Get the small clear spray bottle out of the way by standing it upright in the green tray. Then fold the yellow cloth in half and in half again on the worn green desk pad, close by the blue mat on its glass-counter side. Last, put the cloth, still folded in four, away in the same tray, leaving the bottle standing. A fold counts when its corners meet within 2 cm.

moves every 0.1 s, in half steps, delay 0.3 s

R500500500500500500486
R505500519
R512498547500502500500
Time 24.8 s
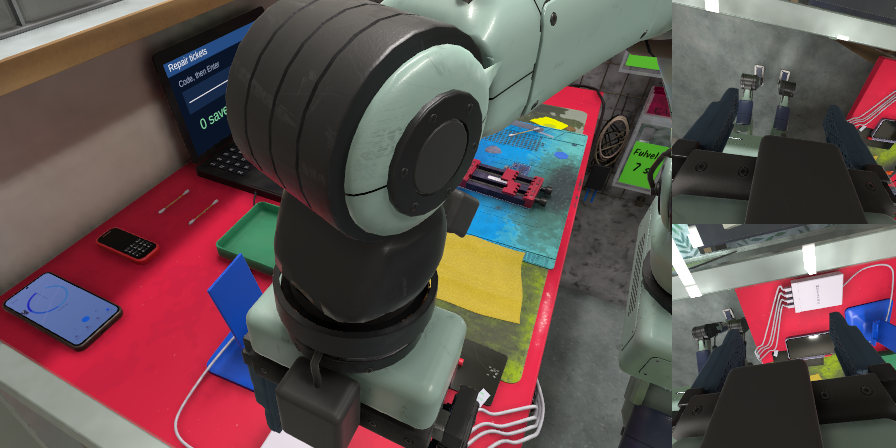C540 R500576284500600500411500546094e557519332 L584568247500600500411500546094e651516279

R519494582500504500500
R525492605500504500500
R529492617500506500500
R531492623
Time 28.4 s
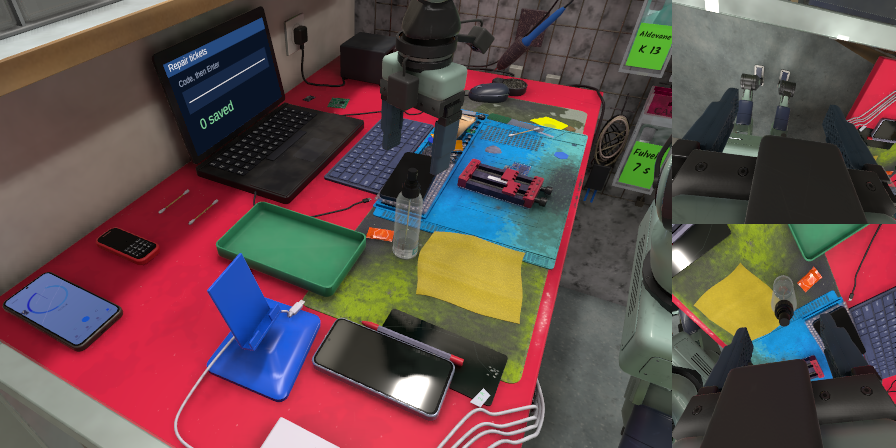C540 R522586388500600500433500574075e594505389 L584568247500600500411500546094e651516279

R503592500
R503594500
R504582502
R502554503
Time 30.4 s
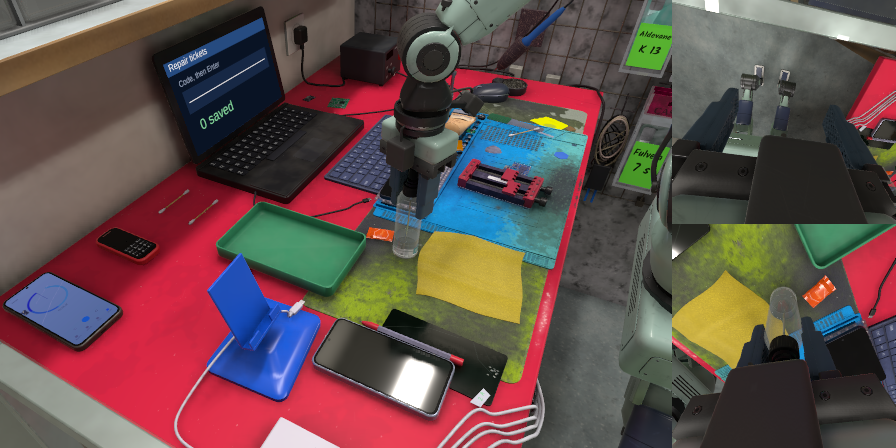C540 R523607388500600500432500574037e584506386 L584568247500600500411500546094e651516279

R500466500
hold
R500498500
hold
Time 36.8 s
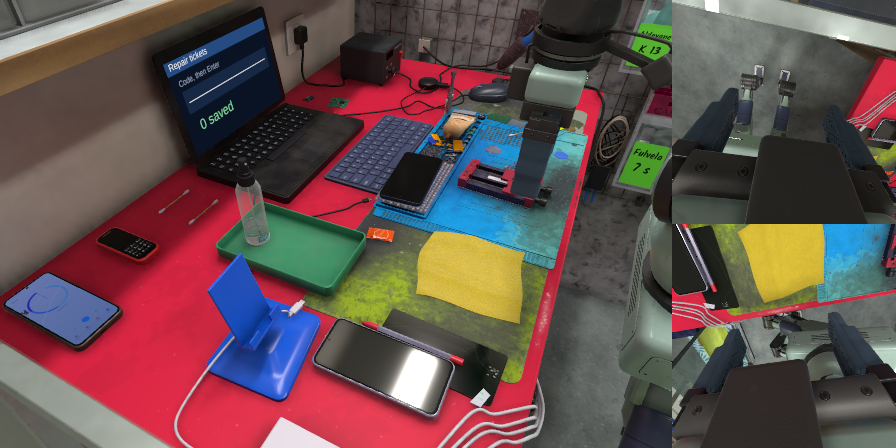C540 R554578368501600500546500589092e624507390 L584568247500600500411500546094e651516279

R500504500e503506498 L500506500e500506500
R500514500e505512491 L500518500e498518501
R501530502e506522482 L501532502e498532501
R501544502e507532479 L501544502e498544501
R500556500e504538479 L500556500e500550500
R500560500e502540480 L500560500e500552500
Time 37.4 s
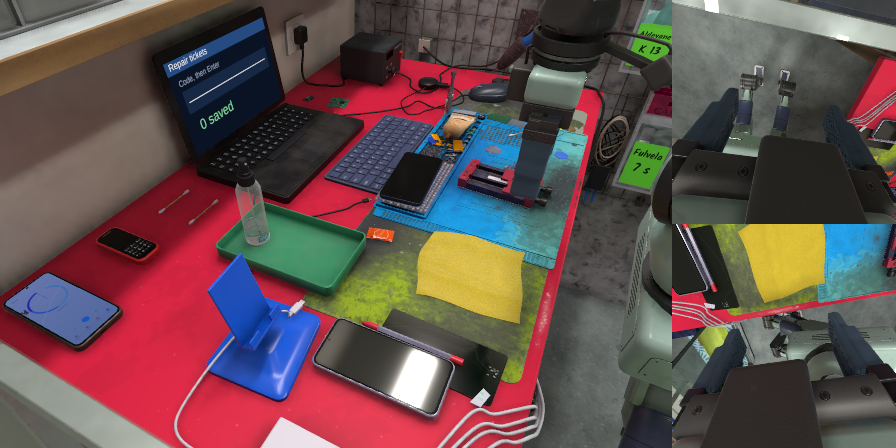C540 R554580368501600500546500589092e624509389 L584570247500600500411500546094e651518279

R499560498e502542483 L499560498e499552498
R499556498e502544486 L500556500e499552498
R499552498e503546488 L500552500e499552498
R500550500e503548488 L500552500e499552498
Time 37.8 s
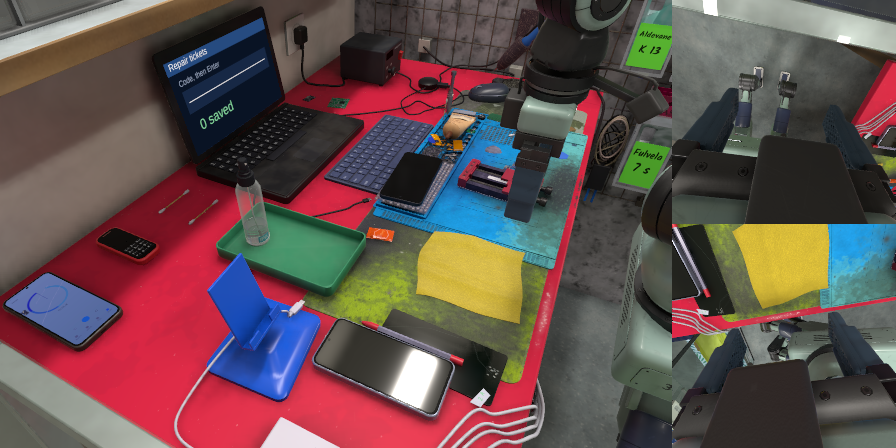C540 R554588368501600500546500589092e625514386 L584578247500600500411500546094e651525279

R500550500e504548486 L499550498e499552498
R500550500e504550486 L499550498e500552497
R499554498e503550485 L499552498e500552497
R499552498e503552485 L500550500e502554496
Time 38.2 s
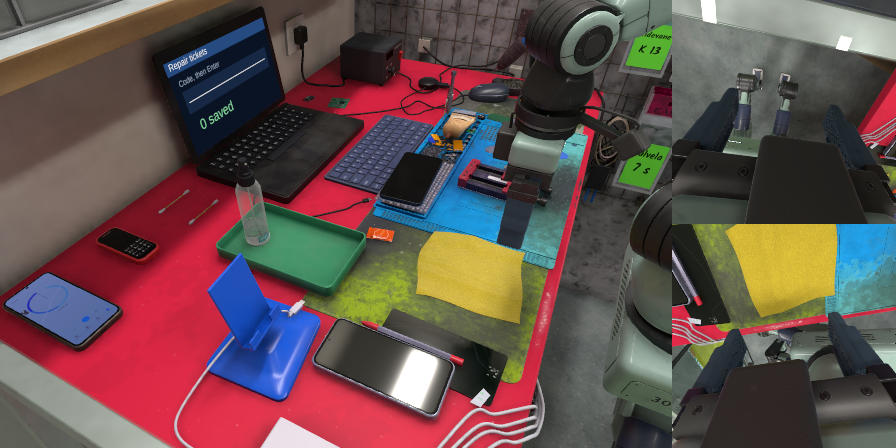C540 R554599368501600500546500589092e625525383 L584590247500600500411500546094e651537279

R500552500e505554483 L500552500e501554494
R500550500e505556483 L500550500e501554494
R500550500e506556482 L500550500e501554494
R500544500e508556481 L500544500e502552496
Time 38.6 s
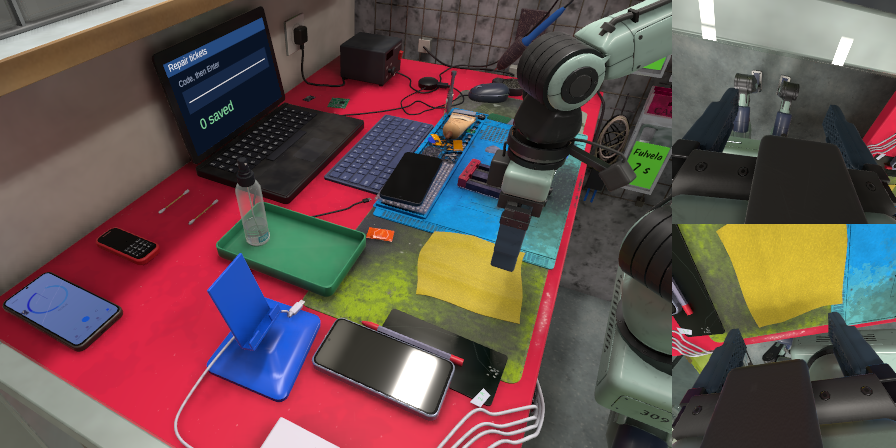C540 R554609368500600500546500589092e625534380 L584599247500600500411500546094e651547278

R500532500e509554480 L501532502e502548496
R501518502e509534483 L501518502e502530499
hold
L500500500
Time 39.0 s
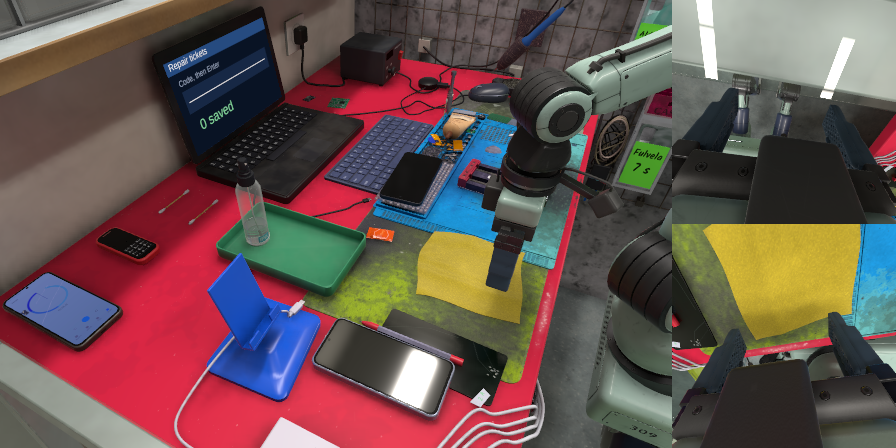C540 R554618368501600500546500589092e626544377 L583608247500600500411500546094e652556277

hold
hold
hold
R483506488503494500460 L500502500
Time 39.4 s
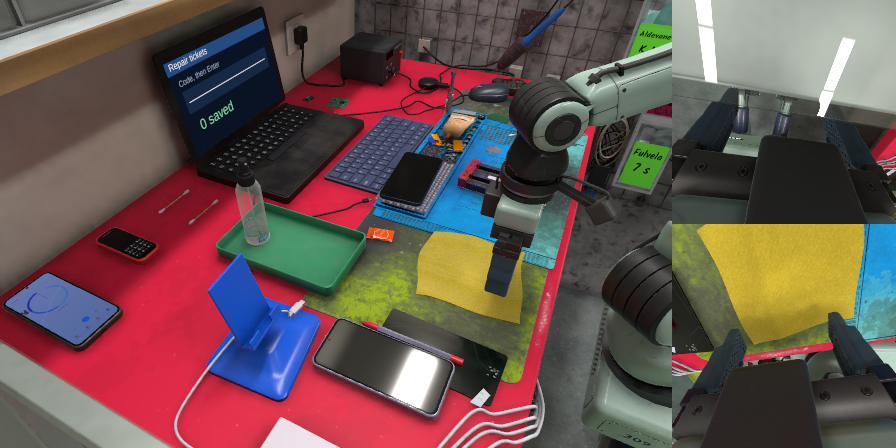C540 R554619368500600500546500589092e627546375 L584608247500600500411500546094e652558278

R463510476503488500460
R444514465504482499460
R439518462506478498470
R448532467504482499500
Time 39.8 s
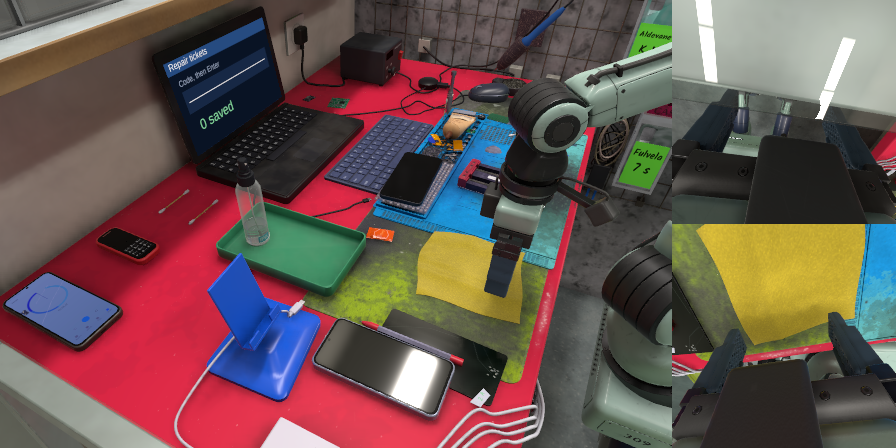C540 R553619367500600500545499589090e626546375 L584609247500600500411500546094e652558277

R463546476503488500500
R481546489
R493538495
hold
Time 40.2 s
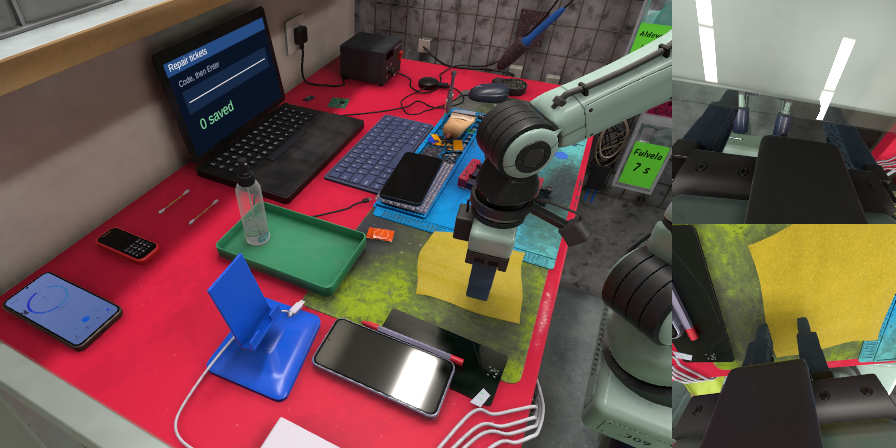C540 R543623361501600504534496594029e613543374 L584609247500600500411500546094e652558277

R500510500
hold
hold
R500504500500500500495
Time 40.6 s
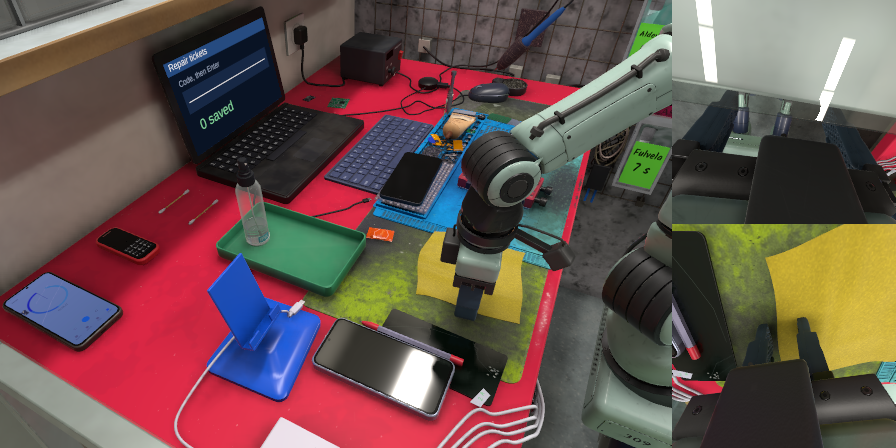C540 R541629360501600504532496595029e608542372 L584609247500600500411500546094e652558277

hold
R501504502502500499495
R501504502502500499495
R501504502500500500495
R501504502500500500495
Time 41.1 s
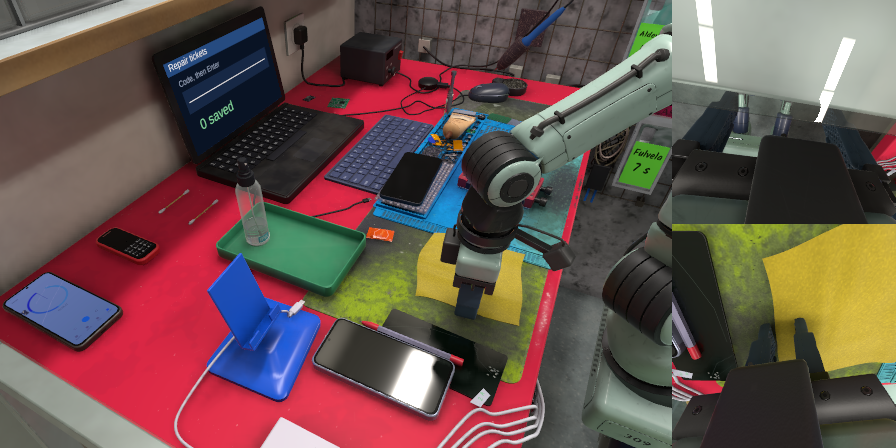C540 R541629359501600504532496595024e608542372 L584609247500600500411500546094e652558277

R501504502500500500495
R500504500500500500496
R500504500500500500497
R500504500500500500497
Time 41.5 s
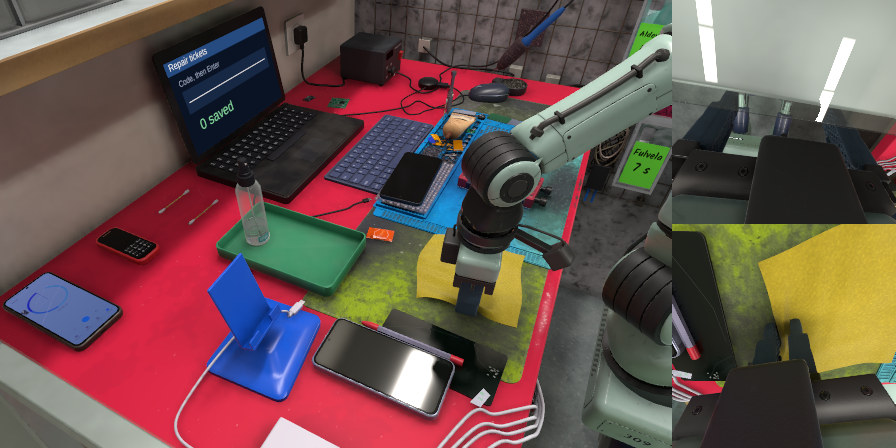C540 R541629360501600504532496595014e608542372 L584609247500600500411500546094e652558277

hold
R502506499500500500497
hold
hold
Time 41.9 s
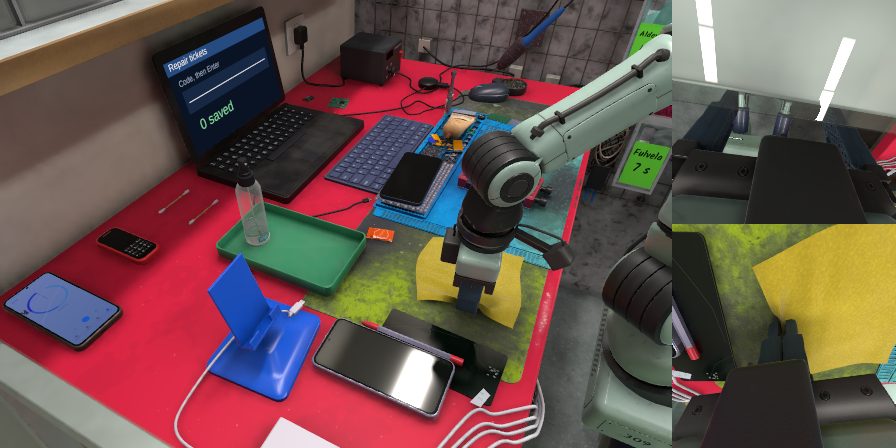C540 R541629360501600504532496595006e608542372 L584609247500600500411500546094e652558277

R500502497
R496486485496500501500
R493468475491500502505
R496452485484500505500
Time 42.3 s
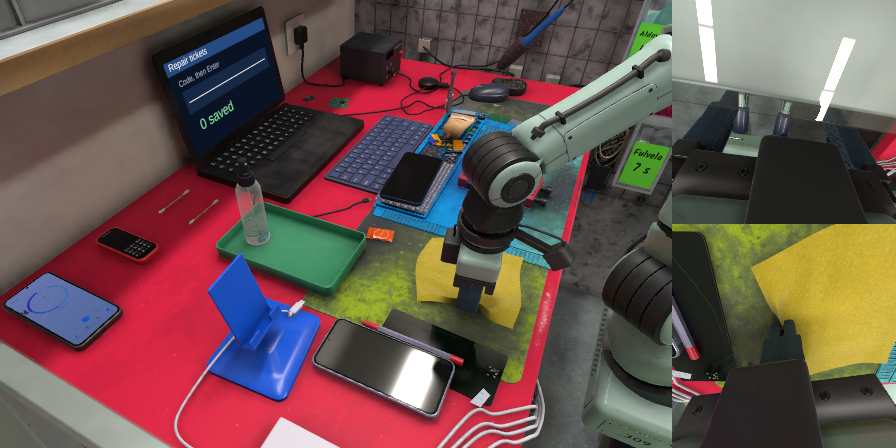C540 R541629360501600505532495595003e608542372 L584609247500600500411500546094e652558277

R501446504478500507500
R510450528473500508500
R511458537473500508500
R511476530481500505500
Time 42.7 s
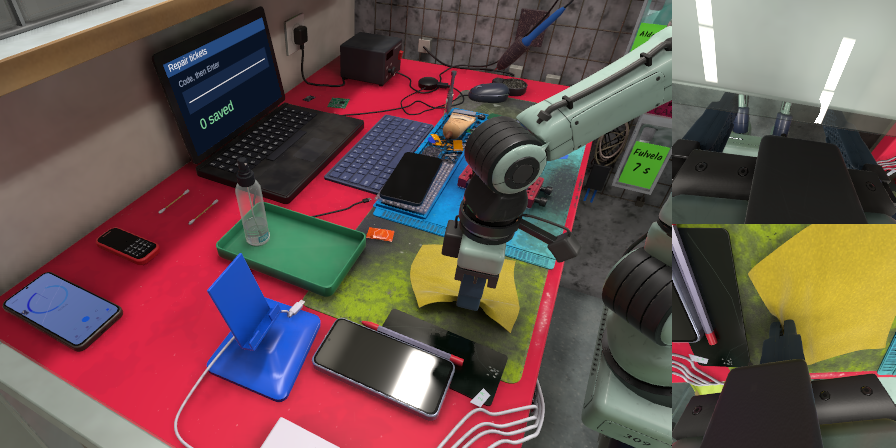C540 R540622357498600496532504595003e612543375 L584609247500600500411500546094e652558277

hold
R501498504
hold
hold
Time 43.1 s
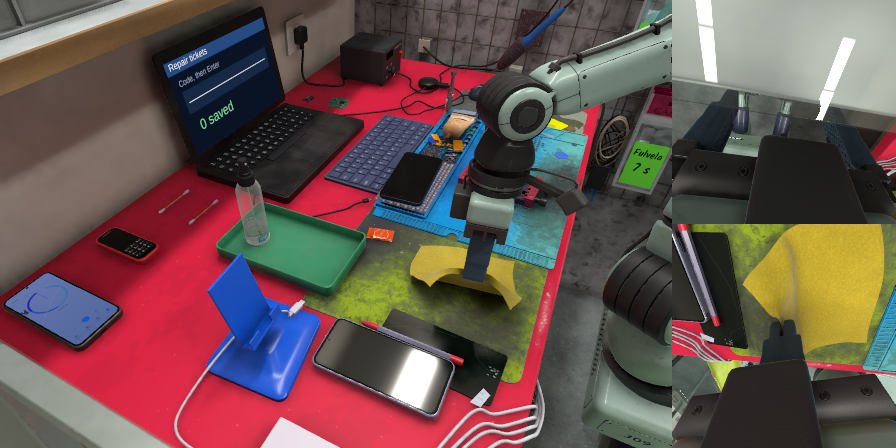C540 R542617362494598484531517593003e619546382 L584609247500600500411500546094e652558277

hold
R503502520488496504500
R505504542475490507500
R507506558465486510500
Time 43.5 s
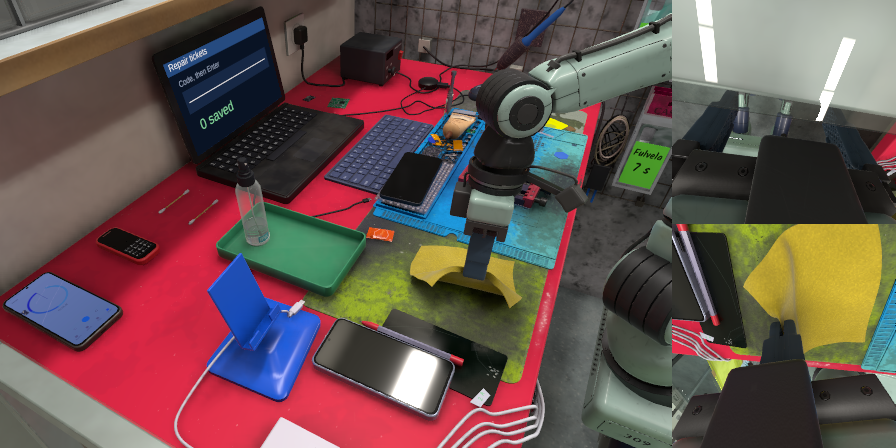C540 R542617363494599484531517593003e618546382 L584609247500600500411500546094e652558277

R509510559463486509500
R508518555465488510500
R510528551466492509500
R510538545469496506500
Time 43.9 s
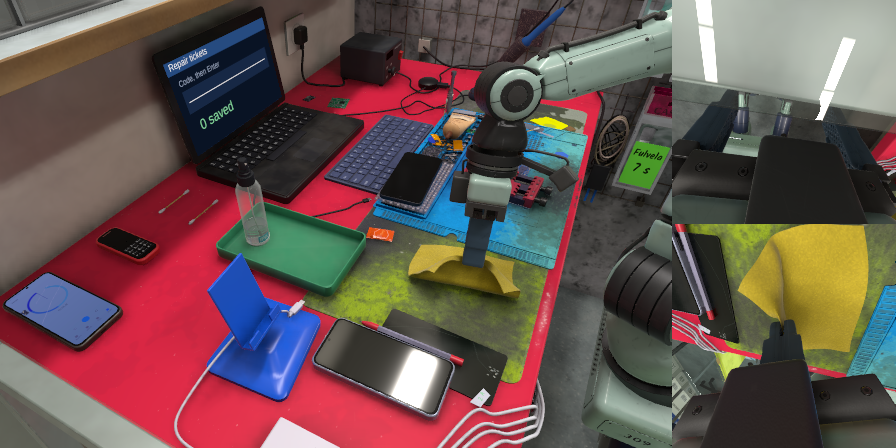C540 R543617370491594468525533591003e621549389 L584609247500600500411500546094e652558277

R509542537474498505500
R505532522482500504500
hold
R500504503
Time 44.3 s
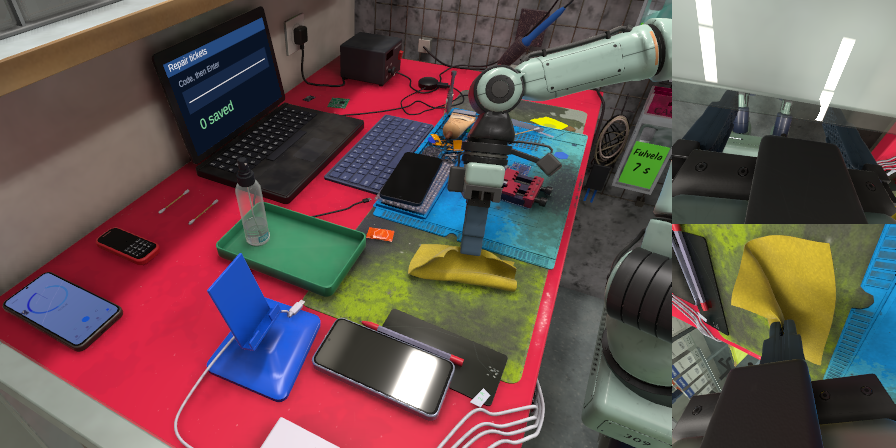C540 R545624380488584447518554582003e625560406 L584609247500600500411500546094e652558277

hold
hold
hold
R500500500500500500521
hold
